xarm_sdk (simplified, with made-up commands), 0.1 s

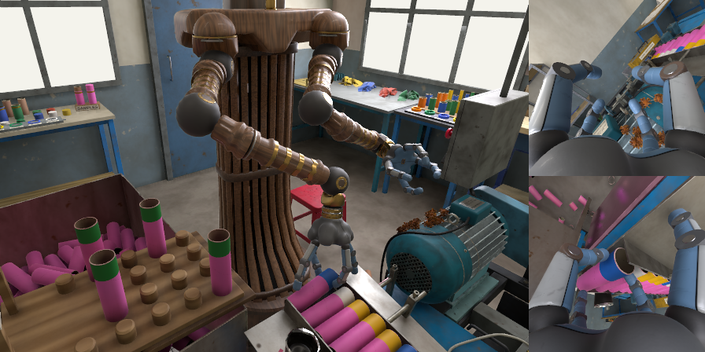R 715 -153 874, 30 -19 -93, 95 17 27, 46, tips 0 -33 178, 115 0 177, 0 33 179, -115 0 177. L 644 245 1085, 97 -26 0, -26 -97 0, 79, tips 0 50 179, 49 0 179, 0 -49 179, -49 0 179. Base. Camera 1321 -666 1598, -80 40 -45, 44 90 1
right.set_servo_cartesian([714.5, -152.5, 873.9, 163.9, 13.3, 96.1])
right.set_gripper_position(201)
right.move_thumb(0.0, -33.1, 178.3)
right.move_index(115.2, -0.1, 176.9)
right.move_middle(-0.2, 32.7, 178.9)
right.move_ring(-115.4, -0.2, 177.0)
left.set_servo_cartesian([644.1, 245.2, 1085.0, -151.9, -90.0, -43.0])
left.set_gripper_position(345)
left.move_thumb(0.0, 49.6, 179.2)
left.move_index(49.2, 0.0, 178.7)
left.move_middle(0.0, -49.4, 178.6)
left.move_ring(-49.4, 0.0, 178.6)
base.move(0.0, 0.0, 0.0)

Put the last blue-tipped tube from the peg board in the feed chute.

right.set_servo_cartesian([715.4, -150.7, 866.9, 162.2, 11.2, 96.2])
right.set_gripper_position(135)
right.move_thumb(0.0, -24.4, 174.6)
right.move_middle(-1.5, 21.3, 174.6)
right.move_ring(-116.1, -0.2, 177.1)
left.set_servo_cartesian([644.1, 245.6, 1084.8, -99.1, -89.9, -95.7])
left.set_gripper_position(344)
left.move_index(49.6, 0.0, 178.8)
left.move_middle(0.0, -49.3, 178.7)
left.move_ring(-49.3, 0.0, 178.7)
base.move(0.0, -0.1, 0.0)
